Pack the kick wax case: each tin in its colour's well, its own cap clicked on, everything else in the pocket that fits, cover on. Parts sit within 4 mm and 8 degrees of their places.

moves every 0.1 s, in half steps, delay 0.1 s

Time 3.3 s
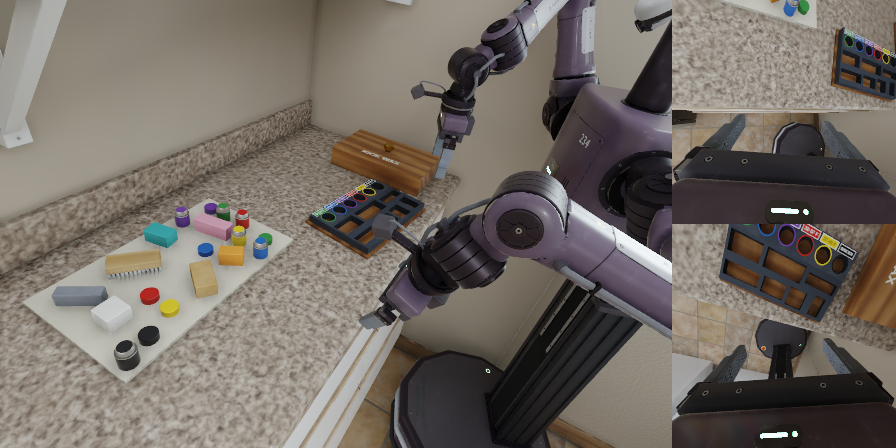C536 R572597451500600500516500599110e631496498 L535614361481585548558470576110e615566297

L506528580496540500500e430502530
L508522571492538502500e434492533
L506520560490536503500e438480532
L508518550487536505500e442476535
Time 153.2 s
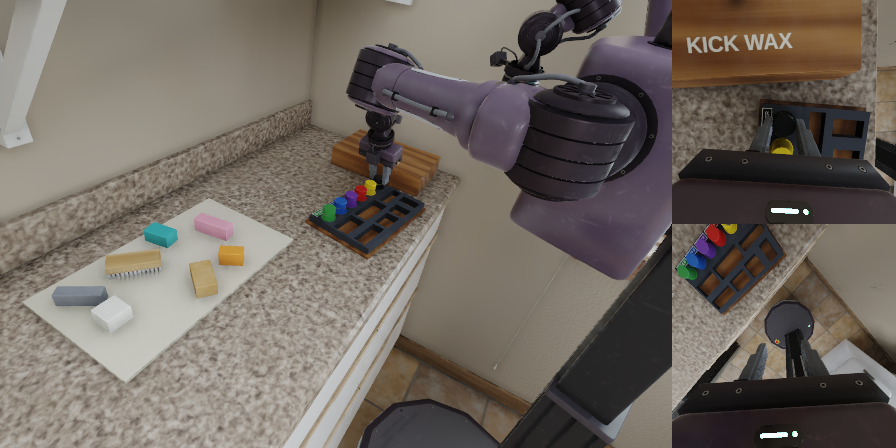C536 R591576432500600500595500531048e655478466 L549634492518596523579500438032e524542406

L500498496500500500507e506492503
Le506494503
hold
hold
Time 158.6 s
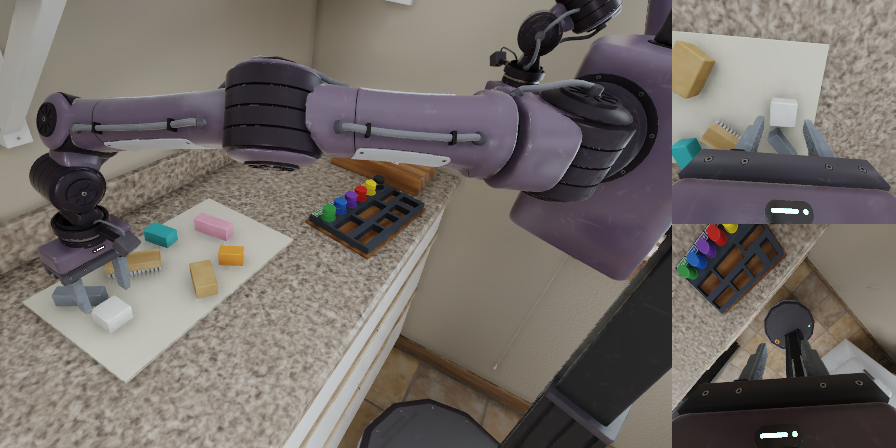C536 R591575431500600500595500531048e655478467 L422629359500600500449500414056e491536339

L510496502
hold
hold
hold
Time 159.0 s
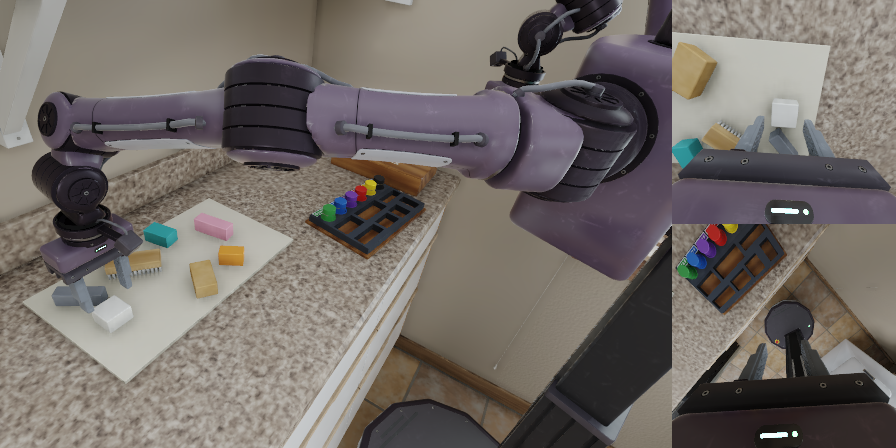C536 R591575431500600500595500531048e655478467 L423629359500600500449500414056e492536338

L506516499
L506534499
L504538500
L503532501
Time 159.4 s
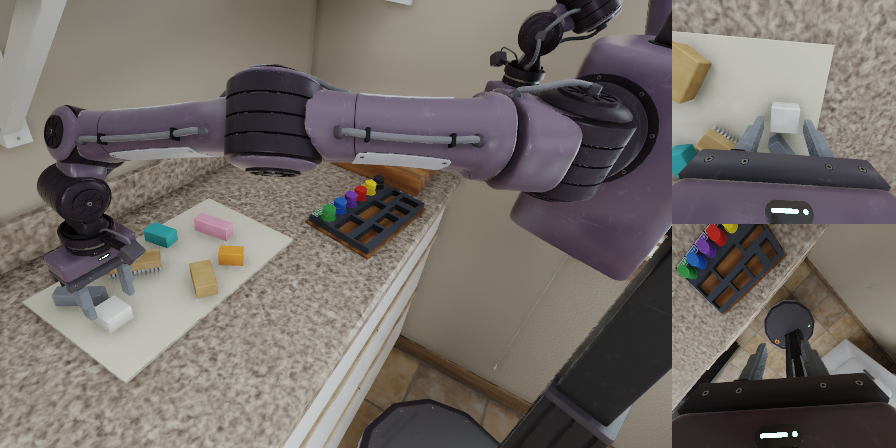C536 R591575431500600500595500531048e655478467 L423634359500600500449500414056e491538339

L504518500
hold
hold
L506496499500500500460
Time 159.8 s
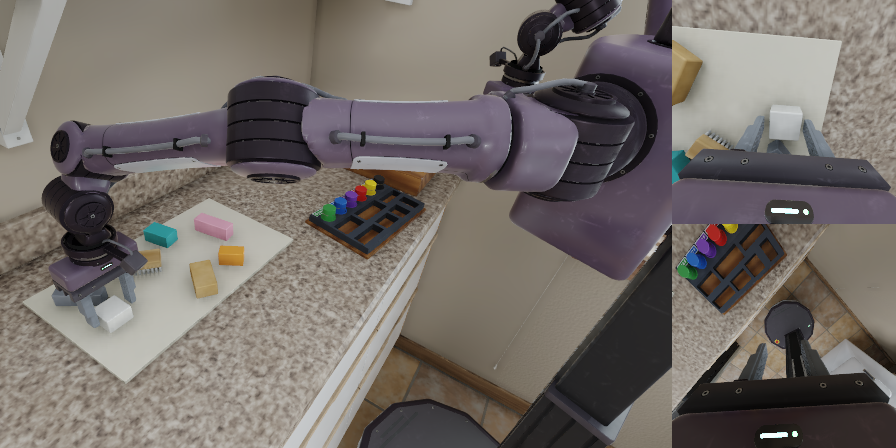C536 R591575431500600500595500531048e655478467 L423638359500600500449500414056e492541341

L506496499500500500460
L504498500500500500460
hold
L506496499500500500460
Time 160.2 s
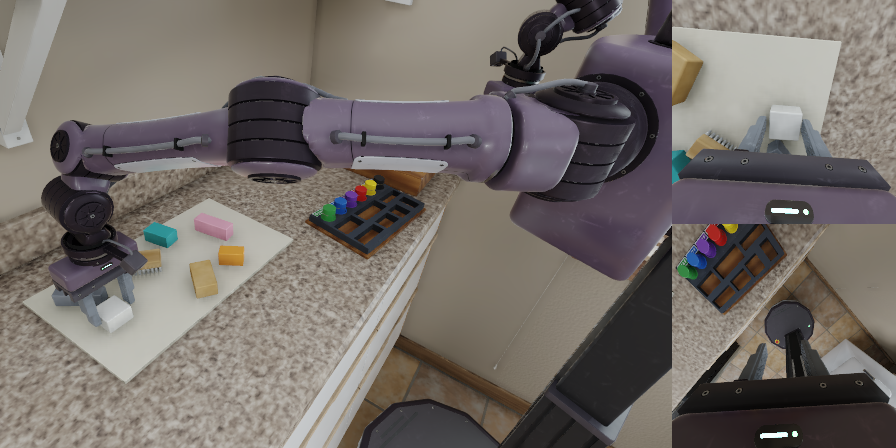C536 R591575431500600500595500531048e655478467 L423638359500600500449500414044e492541341

L506496499500500500490
L504496498500500500490
L504498500500500500490
hold
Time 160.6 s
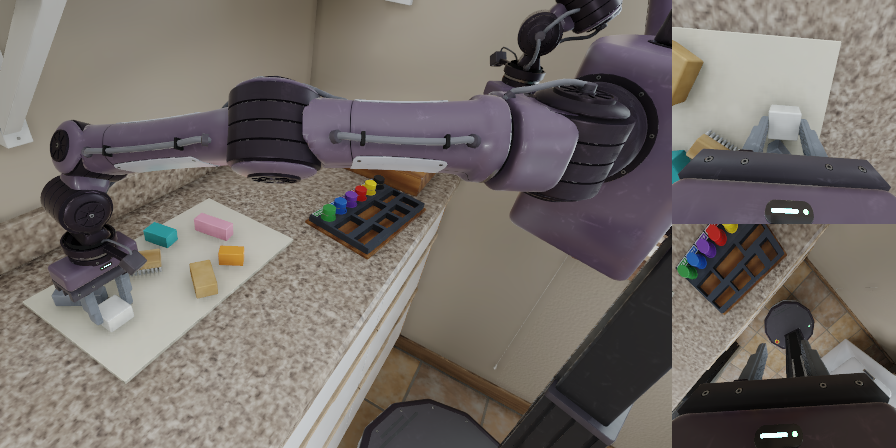C536 R591575431500600500595500531048e655478467 L423638359500600500449500414043e492541342

L506496499
hold
hold
hold
L504474500
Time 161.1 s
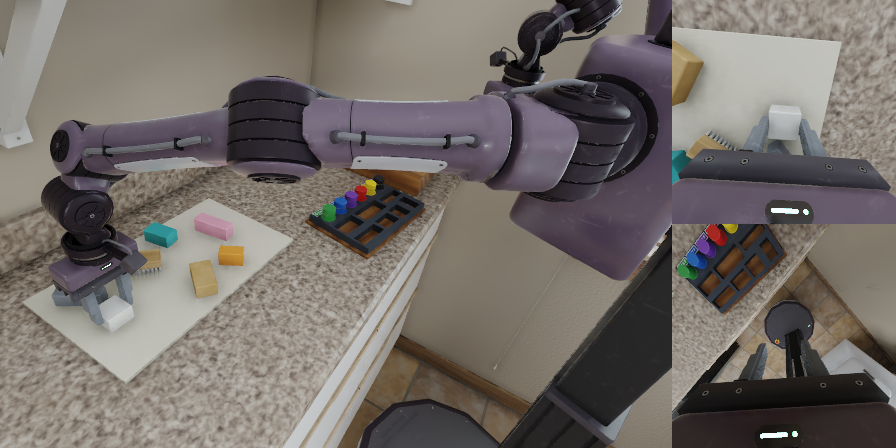C536 R591575431500600500595500531048e655478467 L423638359500600500449500414043e492541342

L511454503
L537446523500494500500
L565450543500488500500
L582464557500480500500
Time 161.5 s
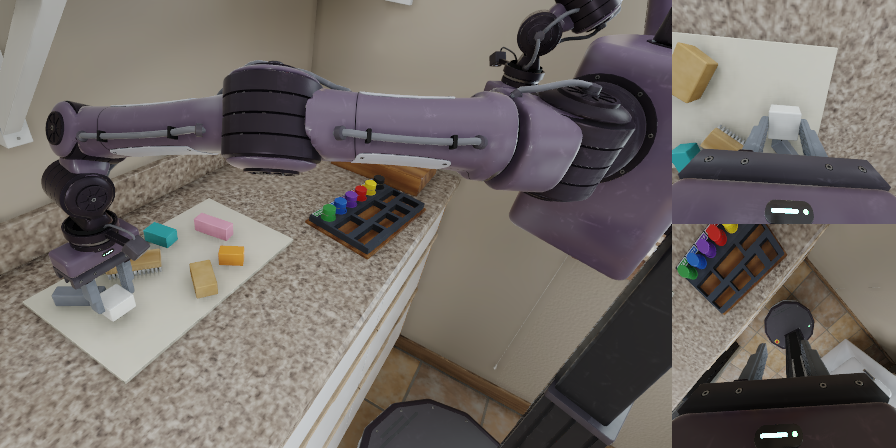C536 R590576431500600500595500531048e655478467 L426631362500600500451500413043e492536335

L590484564500474500500
L592494567500474500500
L592498567500474500500
L591500565502472499500
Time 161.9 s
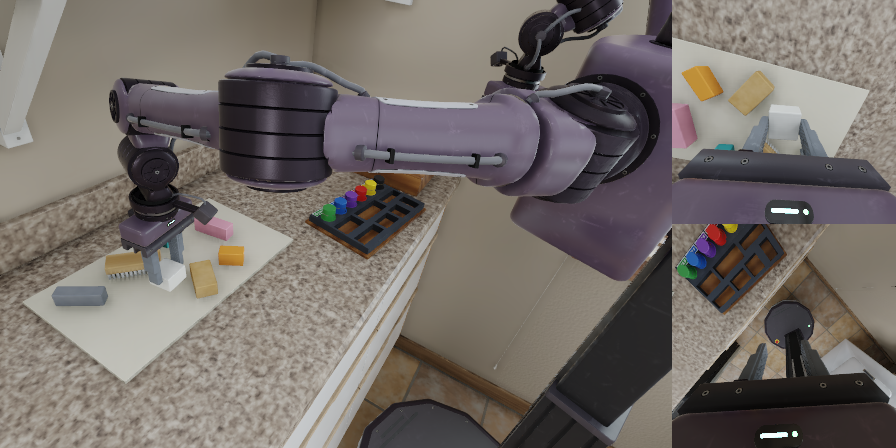C536 R591575431500600500595500531048e655478467 L444626375499600500467499406043e494533325

L591498565502472499500e498496513
L591496565500472500500
L591496565500472500500
L591500565501472497500
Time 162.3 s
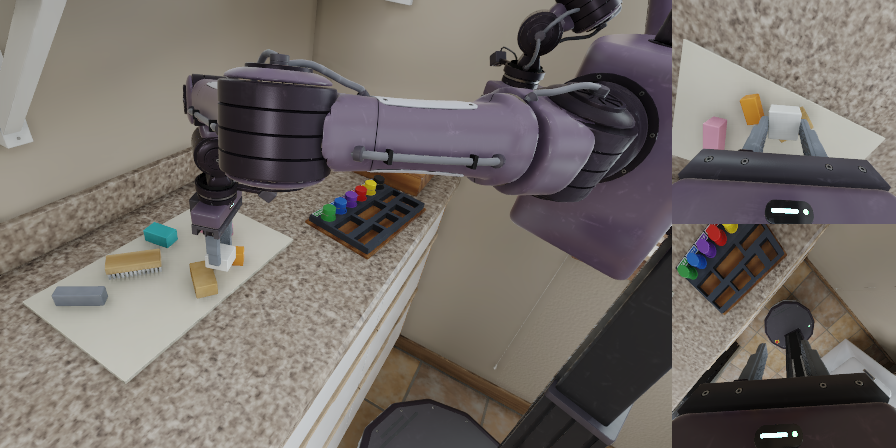C536 R591575431500600500595500531048e654478467 L464626390499600500488500401043e493533326

L591498565501472497500
Re496502500 L590498564500472500500e493492556
L591498565500472500500e494486566
L591496565500472500500e496488570
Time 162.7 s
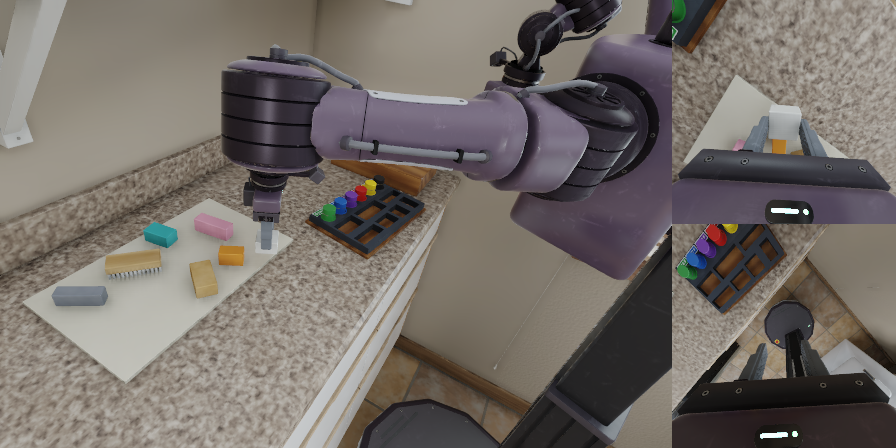C536 R591575431500600500595500531048e654478467 L484626404500600500509500400043e492533335

L591498565500472500500e501488579
L589498566500472500500e503488580
L591498565500472500500e509494581
L591498565502474499500e517490588
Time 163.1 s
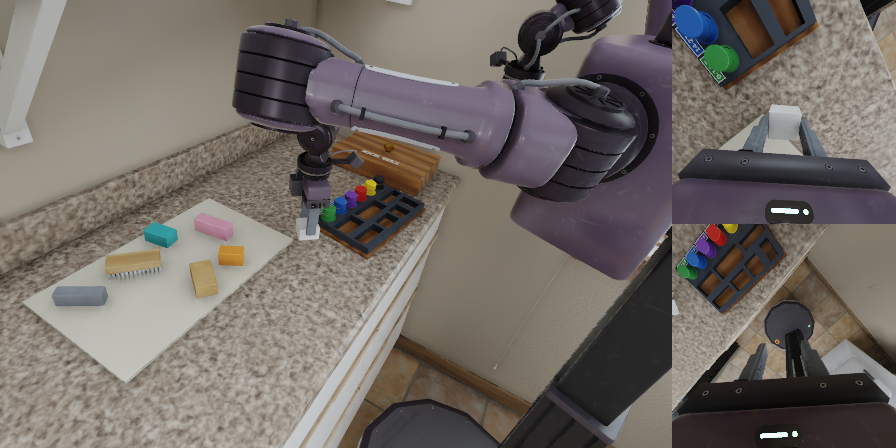C536 R591575431500600500595500531048e654478467 L503626419500600500530500405043e492530352

L590498564500472500500e522492590
L588498565500472500500e529502591
L590500564500472500500e536502590
L590496564502472499500e544494588
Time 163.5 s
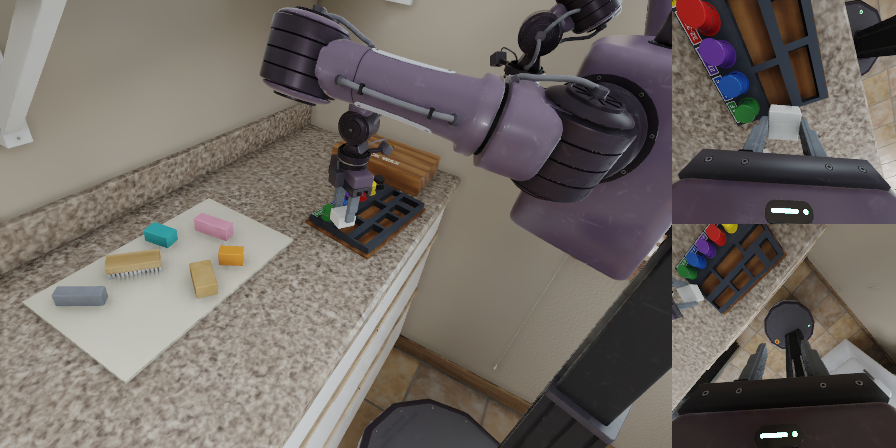C536 R591576431500600500595500531048e655478466 L523626434500600500550500413043e497529372

L590498564502472499500e548500583
L588498565500472500500e557500583
L588498565500474500500e565500581
L587504563502476499500e568510573
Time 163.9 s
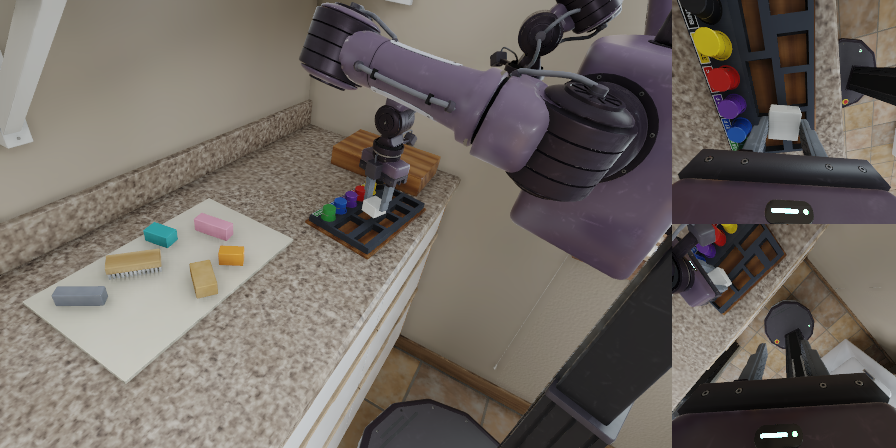C536 R591576431500600500595500531048e654478467 L543626449500600499567500426043e508529391

L582512557502478499500e570520565
L557520540501484502500
L531526520
L510516506502498499500
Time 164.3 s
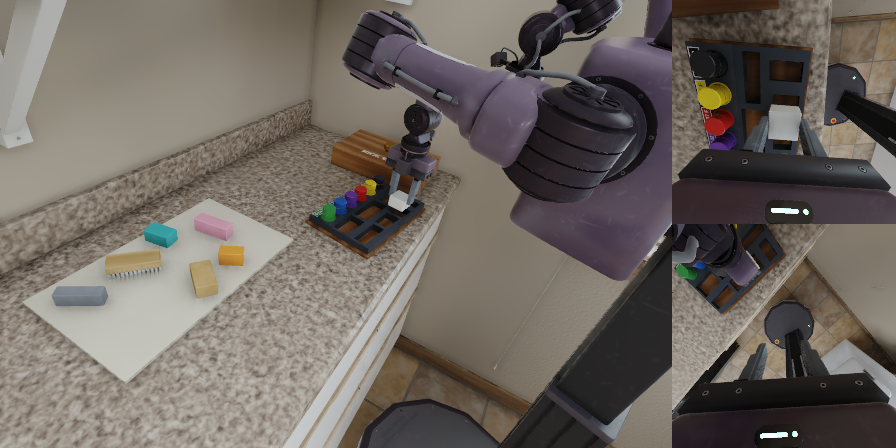C536 R591576432500600500595500531048e655479466 L560629461499600499578500438043e522532405

hold
L498500496
hold
hold
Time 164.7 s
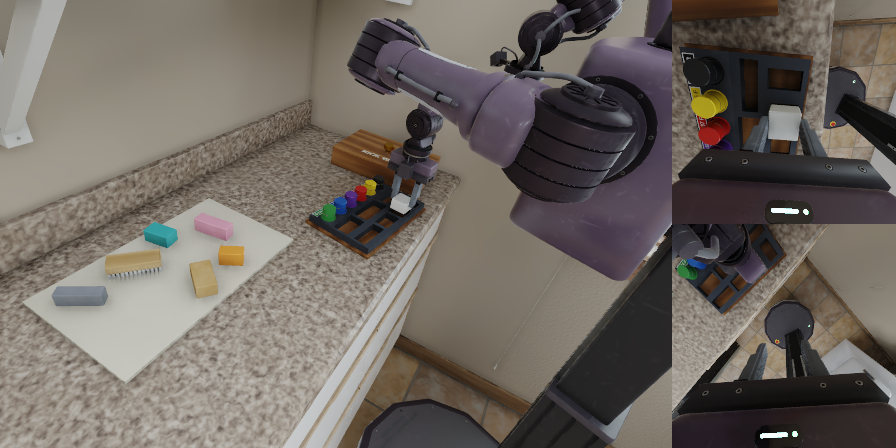C536 R591575431500600500595500531048e655479466 L561632462500600500579500439043e524534406

hold
hold
hold
hold
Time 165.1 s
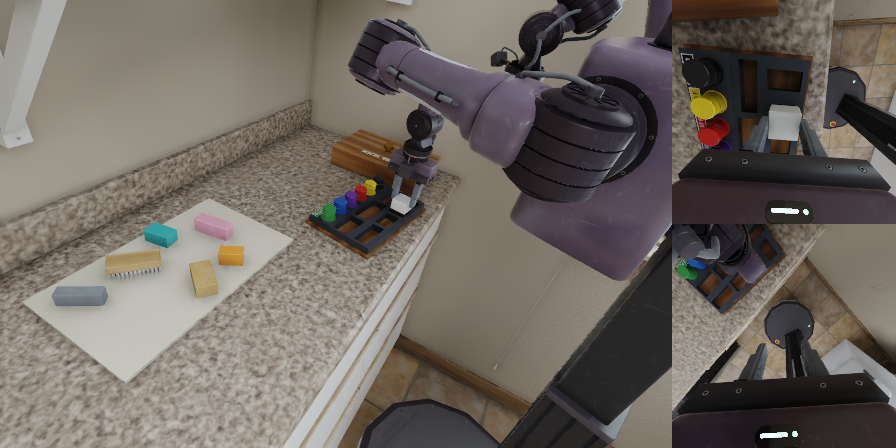C536 R591575432500600500595500531048e655479466 L562632463500600500579500439043e524534406

hold
L498498496
L495498496
L495500496
hold
L500498496
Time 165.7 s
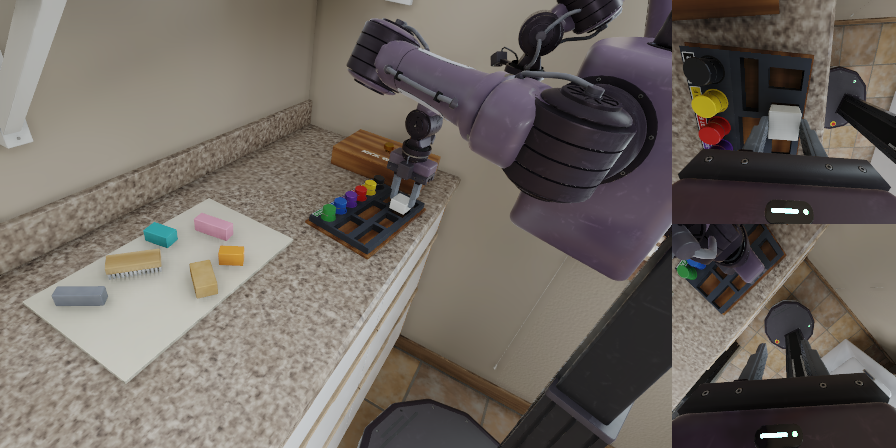C536 R591575432500600500595500531048e655479466 L561632462500600500579500439043e523534406

hold
hold
L500502496
L500506496
L499508498
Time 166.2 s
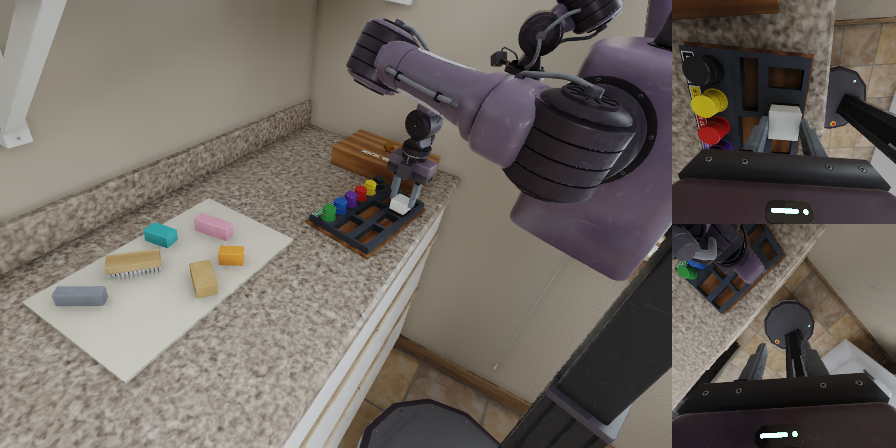C536 R591575432500600500595500531048e655479466 L561632462500600500579500439043e523534406

L499508498
L500508496
L500508496
L501508497
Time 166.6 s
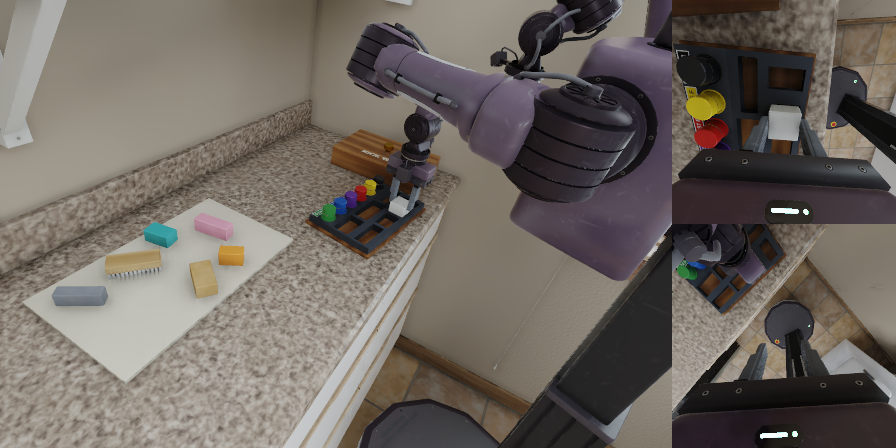C536 R591575432500600500595500531048e655479466 L561634462500600500579500439043e524535406

L501508497
L501508497
L501508497
L501508497
